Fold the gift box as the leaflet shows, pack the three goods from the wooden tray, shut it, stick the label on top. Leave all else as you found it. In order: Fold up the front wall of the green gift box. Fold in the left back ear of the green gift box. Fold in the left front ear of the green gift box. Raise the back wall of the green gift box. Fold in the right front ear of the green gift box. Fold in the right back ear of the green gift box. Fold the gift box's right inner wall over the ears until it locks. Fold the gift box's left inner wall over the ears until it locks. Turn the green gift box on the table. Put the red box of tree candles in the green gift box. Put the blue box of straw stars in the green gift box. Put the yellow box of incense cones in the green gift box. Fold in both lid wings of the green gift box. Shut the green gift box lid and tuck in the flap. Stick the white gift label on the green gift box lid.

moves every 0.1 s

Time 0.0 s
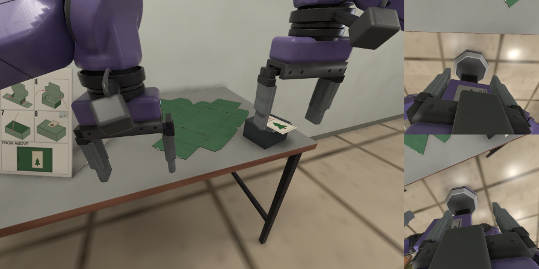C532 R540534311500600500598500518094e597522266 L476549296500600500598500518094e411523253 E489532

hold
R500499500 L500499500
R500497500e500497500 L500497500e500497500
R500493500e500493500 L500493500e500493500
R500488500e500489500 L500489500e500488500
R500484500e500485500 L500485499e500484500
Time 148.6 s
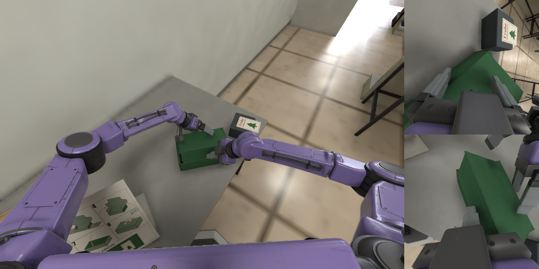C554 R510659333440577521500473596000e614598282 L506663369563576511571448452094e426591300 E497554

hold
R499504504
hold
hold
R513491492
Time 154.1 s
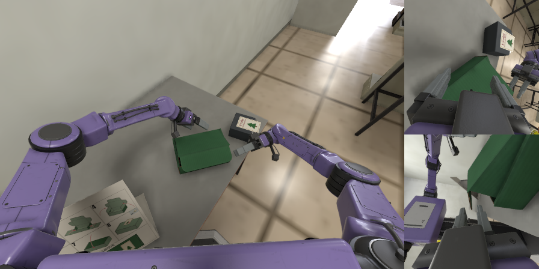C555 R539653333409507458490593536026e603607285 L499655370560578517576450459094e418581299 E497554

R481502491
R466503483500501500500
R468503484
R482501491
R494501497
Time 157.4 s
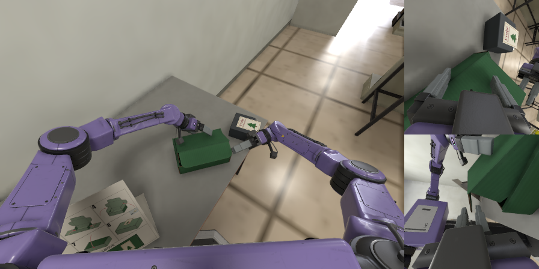C555 R537649335409507459492593535019e604605285 L504661366561578517576450458094e420585299 E497554

R514493500532490490500e519482496
R502491493544486487500e527476490
R497490491548485486480e529474487
R497490492549485486500e528475484
R497489494549485486500e527477481
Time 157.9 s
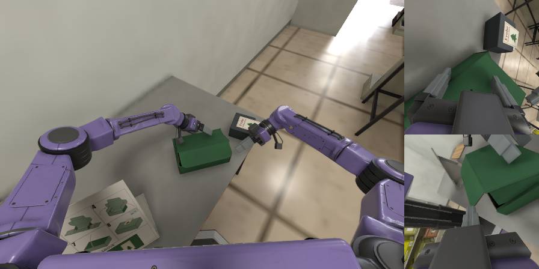C555 R538645332423551461494555583000e614596282 L504661366561578516576450458094e420585299 E497554

R498489496549484485500e525478480
R497488496548485485500e522481480
R490489495543486487500
R480491493535489490500
R464496490522493494500
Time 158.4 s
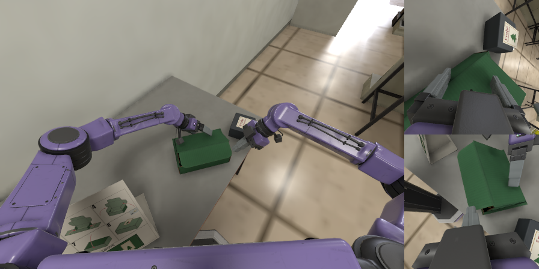C554 R533641330441581490481498598000e623588274 L503661367561578517576450458094e420585299 E497554

R451501487 L500500500
R442504485e478515523
R442504485
R459503488
hold
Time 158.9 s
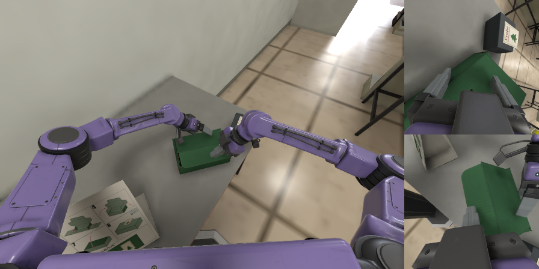C555 R512642324443582494479493598000e615592282 L504661366561578516576450458094e420585299 E497554

hold
R500500499
hold
R499502500
R499509501
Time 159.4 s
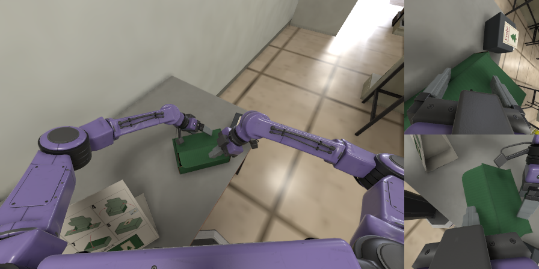C555 R512642324443582494479493598000e614592283 L503661366561578517576450458094e420585299 E497554

R499516502
R499520505503501501500
R498519508506503501500
R497517510508505502500
R496514511509507502500e501510493
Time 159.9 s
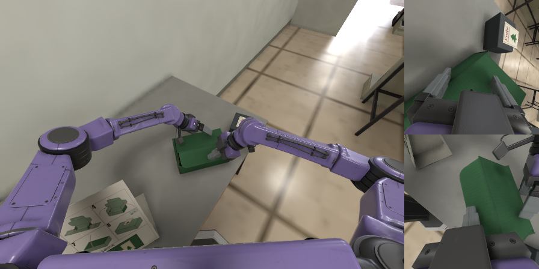C555 R511650327441581501483487598000e614595283 L503661367561578517576450458094e420585299 E497554

R496512513509507503500
R496511514510507503500
R495509516509506502500
R495507516507505502500
R496504512
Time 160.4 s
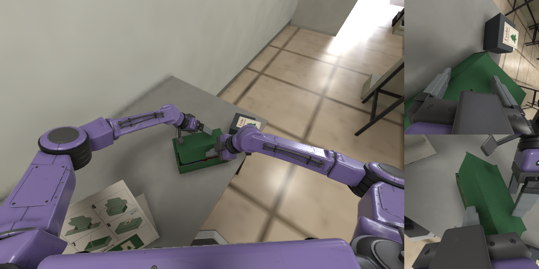C554 R509654333439578516492474596000e613599281 L503661367561578517576450458094e420585299 E497554

hold
hold
hold
R500504500501501500500 L501504499
R500508499 L501507499
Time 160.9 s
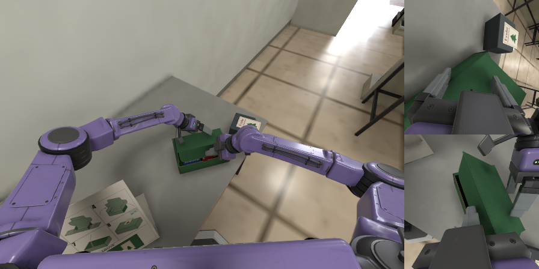C554 R509655333439577517494473596000e613599281 L503661367561578517576450458094e420585299 E497554

R500513498500501500500 L501511498
R501516498500501500500 L501513498
R501517498e497509497 L501514498
R500516499 L501513498
R500510500
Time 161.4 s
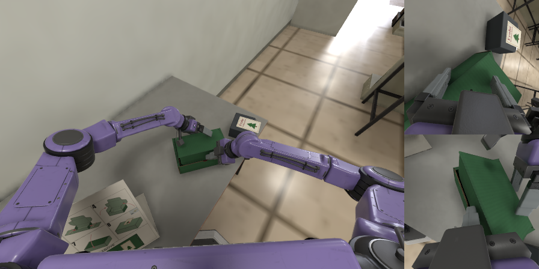C554 R509661332439578518495473596000e613602280 L503664367561577517576450458094e421587299 E497554

hold
hold
L501506498
hold
R502498500
R513492491 L501506498
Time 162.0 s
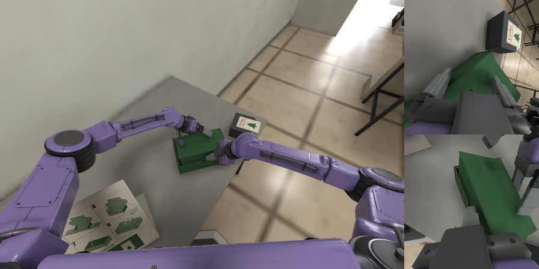C554 R509662332439578518494473596000e613602279 L504665367561577517575449458094e421588299 E497554

R527483483 L501508498
R540476487 L500511498
R546473495e530472474 L500511499
R548473504e526472475 L500513499
R546474509499500499500e521476477 L500515500
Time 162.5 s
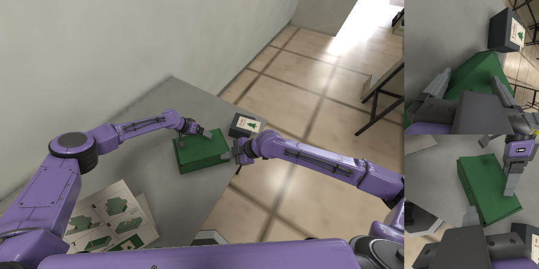C554 R526652329440577519495473596000e624593270 L503668367561577517575450458094e422590299 E497554

R533482518497502494500 L500514500
R518490527495504487500 L500511500
R507497533493506483500 L500508500
R503499535493507481500
R503499535493507480500
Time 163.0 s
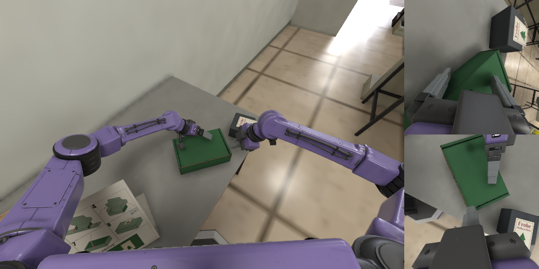C554 R534648340457589516497481598000e622590276 L504670367562577516575449458094e424592298 E497554

R504498535493507480500
R504498535493507480500e465496539
R503498533494507481500e465495535
R502498524496505487500e474497524
hold
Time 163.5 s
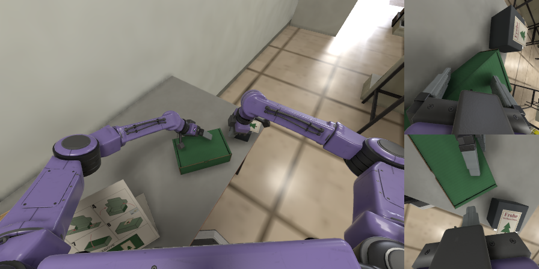C554 R535647353482598510502490600000e608588292 L504670367562577516575448458094e424592298 E497554

hold
hold
hold
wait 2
R500501501
R500502502
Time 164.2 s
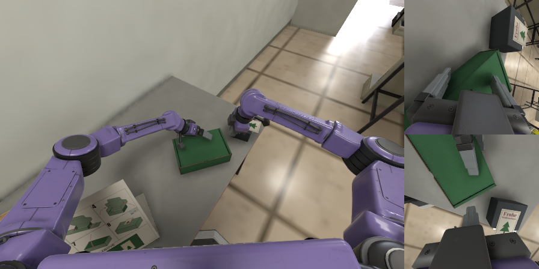C554 R535647354483598510503490599000e607587292 L504670367562577516575448458094e423592298 E497554

hold
hold
hold
L494483503
L489462505
L484446505501502503500e477464502
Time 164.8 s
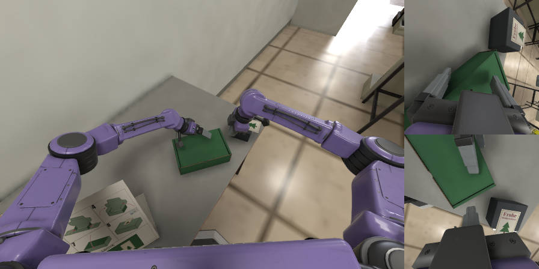C555 R535647354483598510503491600000e606588292 L502666367561577516575449458094e421588298 E497554

L482449498502504505500e477464499
L479464487503508509500e478468497
L477480478505511513500e481469497
L475492472505514516500e482470495
L474495470506515517500e483473494
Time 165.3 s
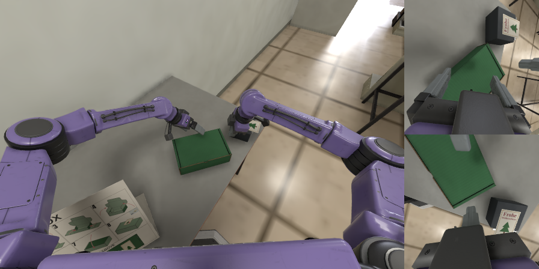C555 R535648354483598510503490600000e606588292 L493652362552584514576462447094e411574297 E497554

L474496469505515518500
L474496469506515518500
L474495469506514518500
L474495470506515518500
L473495470505515518500e490477491
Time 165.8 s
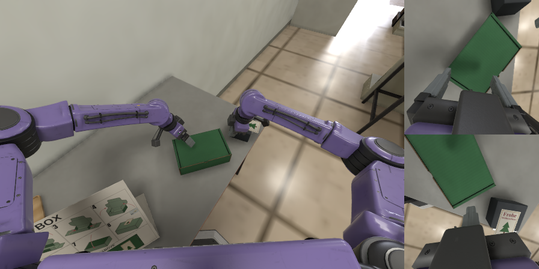C555 R535648354483598510503490600000e606588292 L482650349531594514569487429094e405562294 E497554

L473496470505515518500e491479491
L473495470505515518500e491480490
L475495472505514517500
L482496480504510512500
hold
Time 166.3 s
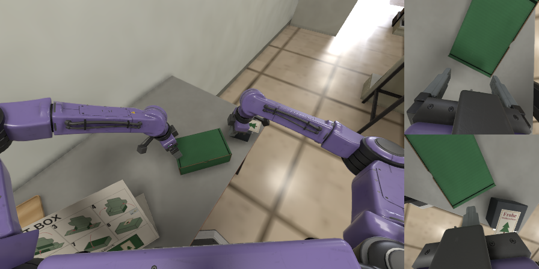C554 R535647354483598510503490600000e607588292 L471647337511598517554509416094e402553290 E497554

hold
hold
hold
R517501507508491501540
R534502515516482503540
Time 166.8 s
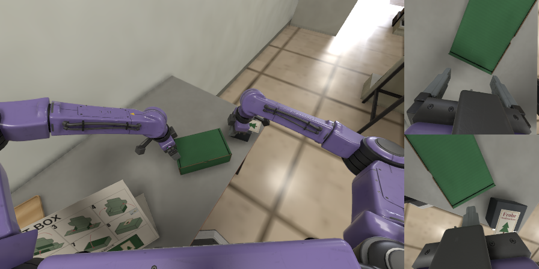C555 R536647354482598511501489599009e608588291 L471647336510598517552510415094e402552289 E497554

R548503520522475505540
R551503521523473505517e535504461
R552503521524472505500e531503461
R550503521524472505500e526502464
R550503521524472505500e521500468
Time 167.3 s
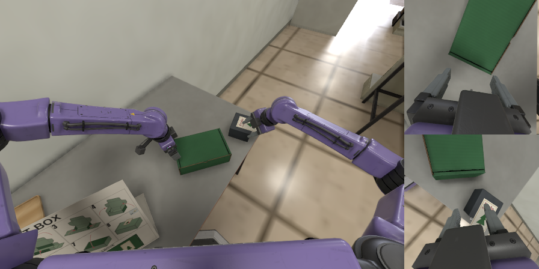C555 R557649363466588533466456583056e621589276 L471647336510598517552510415094e402553290 E497554

R550504521524472505500e515502474
R550504520525472505500e509507481
R550506520525473505500
R545509519523474504500
R536514518521477504500
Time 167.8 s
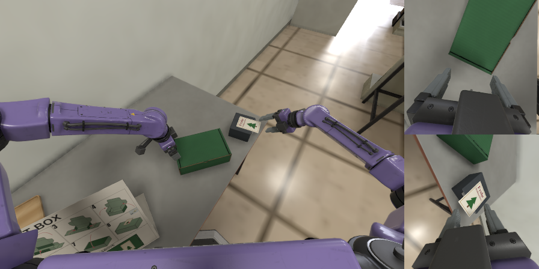C554 R578651372444572542444430545056e625592268 L471647336510598517552510415094e402553290 E497554

R514525517515483503500
R494534515509490502500
R486529510
hold
hold
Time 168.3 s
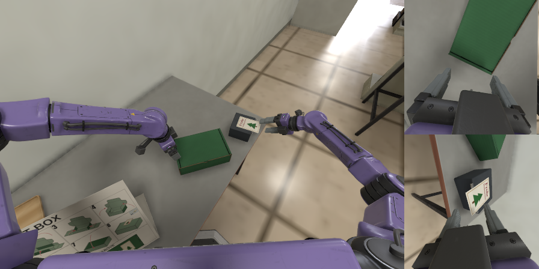C555 R579662377435564542441423526056e617601274 L471647336510598517552510415094e402553289 E497554

hold
R500500499
hold
hold
R494503503
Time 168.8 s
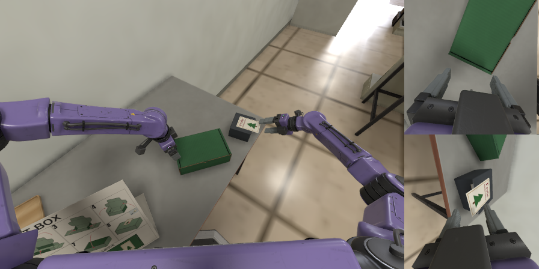C555 R579662377436564542441424526056e617601274 L471647336510598517552510415094e402553290 E497554

R488506505
R482506508501499500500
R481503508501499500460
R486499507500500500460
R491498503500500500461
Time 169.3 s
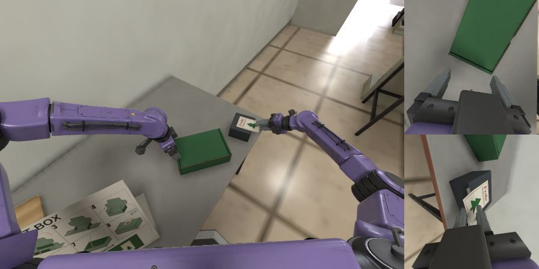C555 R573664380435564542441423525016e614602277 L471647336510598517552510415094e402553290 E497554

R496498501
R499498500
hold
hold
hold
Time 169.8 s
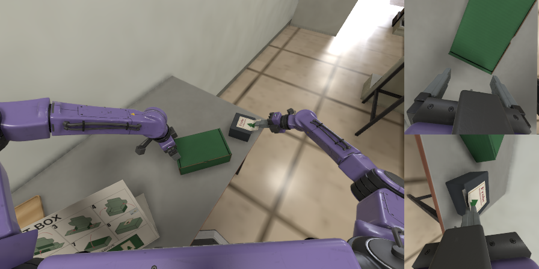C555 R572663380435563542441423525000e614602277 L471647336510598517552510415094e402553290 E497554

R501498500
R497486501e504495498
R493471503e506492499
R489459504
R488455504
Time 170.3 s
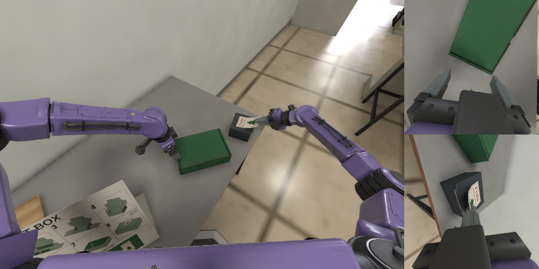C555 R570655381435564542441423525000e616600277 L471647336510598517552510415094e402553290 E497554

R489455504
R490457504
R493470503
hold
hold
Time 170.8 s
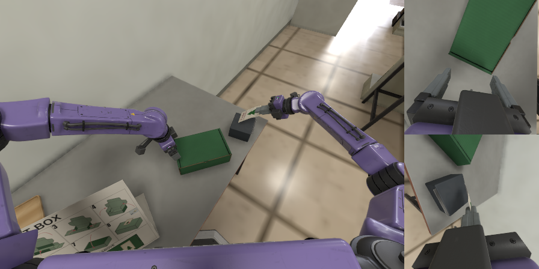C555 R566640383436564542440424525000e618594278 L471647336510598517552510415094e402553290 E497554

hold
hold
R500500500
hold
R500499499
